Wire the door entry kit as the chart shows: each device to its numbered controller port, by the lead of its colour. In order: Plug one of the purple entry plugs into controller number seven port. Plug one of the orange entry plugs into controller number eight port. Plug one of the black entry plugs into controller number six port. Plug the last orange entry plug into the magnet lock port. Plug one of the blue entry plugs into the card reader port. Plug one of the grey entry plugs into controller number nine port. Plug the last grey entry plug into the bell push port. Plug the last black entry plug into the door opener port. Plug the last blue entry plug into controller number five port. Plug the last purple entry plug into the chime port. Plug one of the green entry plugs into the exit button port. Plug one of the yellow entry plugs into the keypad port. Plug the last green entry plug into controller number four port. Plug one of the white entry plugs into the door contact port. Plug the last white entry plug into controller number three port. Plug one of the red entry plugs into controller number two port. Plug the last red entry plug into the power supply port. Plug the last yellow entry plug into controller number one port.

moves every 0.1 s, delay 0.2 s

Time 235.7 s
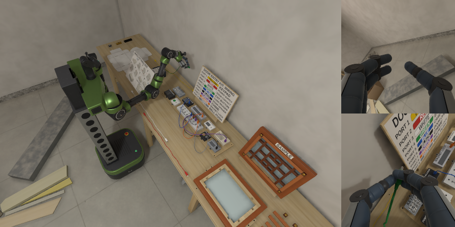C551 R532745588570571493471519406000t500489645i512499643m488511647e456780538 L251802668403525509525572565022t500520645i512480647m488481647e320843603

R477433499517495493500
R476434499517495493500
R476434499517495493500
R476435500517495493500
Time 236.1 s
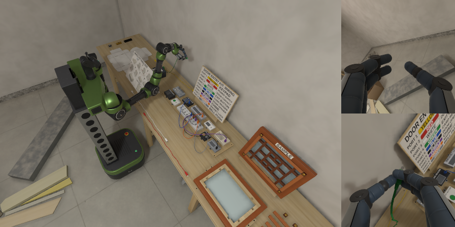C551 R525723589575565511479539410000t500489645i512499643m488511647e457772540 L251802668403525509525572565022t500520645i512480647m488481647e320843603

R476437500516495493500
R476439500515495494500
R477440500515496494500
R477442500514496494500
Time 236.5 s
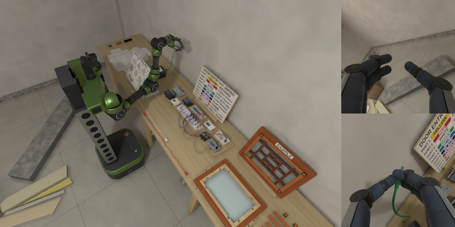C551 R517702590579555526488556418000t500489645i512499643m488511647e456763541 L251802668403525509525572565022t500520645i512480647m488481647e320843603

R478445501513496494500
R479449501512497495500
R481453501510497496500
R482458500508498497500
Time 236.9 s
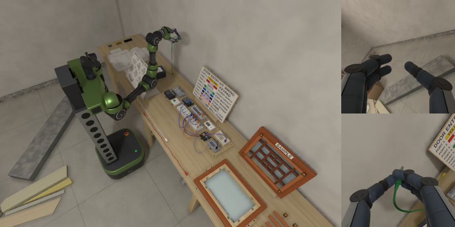C551 R510683591581545537495569428000t500489645i512499643m488511647e453754543 L251802668403525509525572565022t500520645i512480647m488481647e320843603

R484462500507498497500
R486467500
R488471500504499498500
R490476499
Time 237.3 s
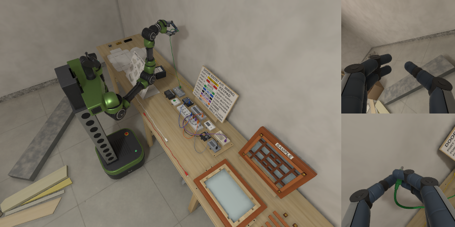C551 R505670592581539543499575433000t500489645i512499643m488511647e450745544 L251802668403525509525572565022t500520645i512480647m488481647e320843603

R491480499502499499500
R493485499
R494488499
R496491499
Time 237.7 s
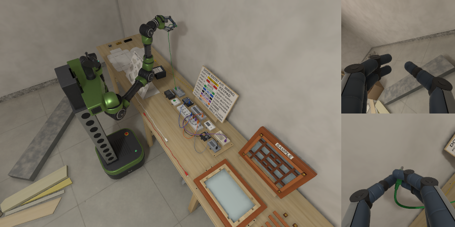C551 R502663593581538544500576435000t500489645i512499643m488511647e448740544 L251802668404525509525572565022t500520645i512480647m488481647e320843603

R497494498
R498496498
hold
hold
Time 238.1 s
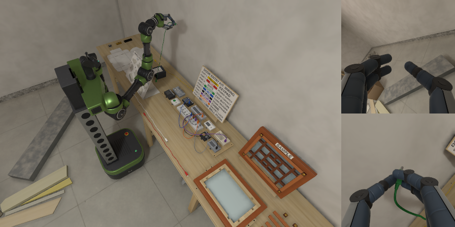C551 R501660593581537545500576435000t500489645i512499643m488511647e447738544 L251802668404525509525572565022t500520645i512480647m488481647e320843603

hold
hold
hold
R500499497
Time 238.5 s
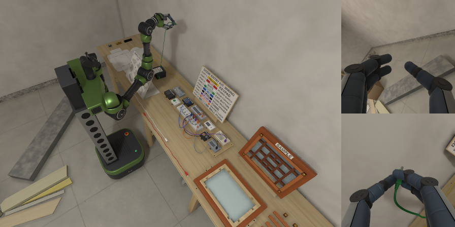C551 R501660593581537545500576435000t500489645i512499643m488511647e447737544 L251802668404525509525572565022t500520645i512480647m488481647e320843603

R500500496
hold
hold
hold
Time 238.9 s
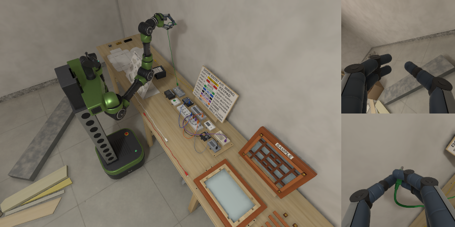C551 R501660592581537545500576435000t500489645i512499643m488511647e447738544 L251802668404525509525572565022t500520645i512480647m488481647e320843603

hold
R499497498 L500498498
R500492498e499492500 L500492498e500493500
R500484498e499484500 L500484499e500485500
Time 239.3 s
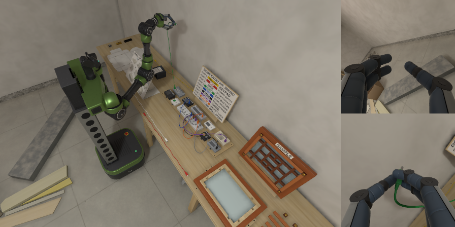C551 R501660592581537545500576435000t500489645i512499643m488511647e447738544 L251802668404525509525572565022t500520645i512480647m488481647e320843603

R499475498e499475500 L499475499e500476502
R499468497e498468499 L499468499e499472504
R499468498e499469499 L499468498e499471503
R499470498e499470500 L500470498e500472502
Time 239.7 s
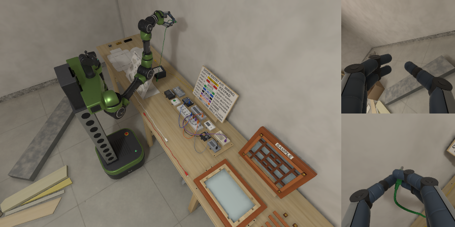C551 R501653592581538544500576435000t500489645i512499643m488511647e447730544 L251795668403525509525572565022t500520645i512480647m488481647e320837604

R500472498e499472500 L500472498e500473501
R500474498e500474500 L500474499e501474500
R500474497e500474500 L500474499e501474500
R499474497e500474501 L500474499e501474500
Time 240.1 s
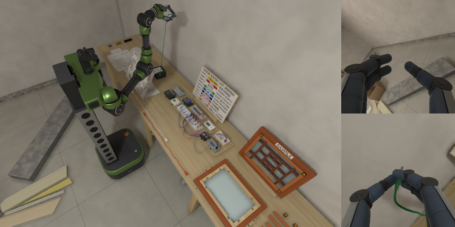C551 R501644593581538544500576435000t500489645i512499643m488511647e447721543 L251785668403525509525572565022t500520645i512480647m488481647e320828604

R499476497e500477501 L500476498e501475498
R499483498t500507498m500484493e500484502 L499483498e502480496
hold
hold
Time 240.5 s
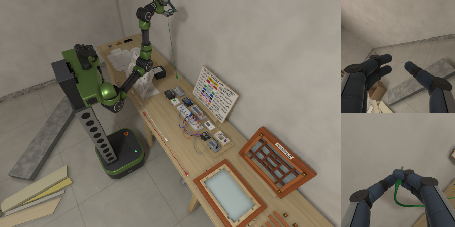C551 R501636592581537545500576435000t500489645i512499643m488511647e447713544 L251777668404525509525572565022t500520645i512480647m488481647e320820604

hold
L500498499
hold
hold
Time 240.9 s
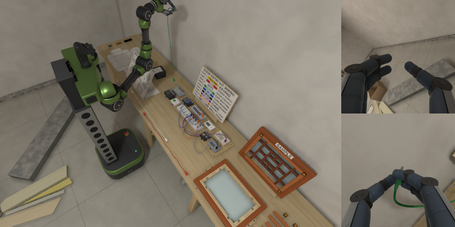C551 R501636593581537545500576435000t500488645i512499643m488511646e447713544 L251777668404525509525572565022t500520645i512480647m488481647e320819603

hold
hold
hold
hold
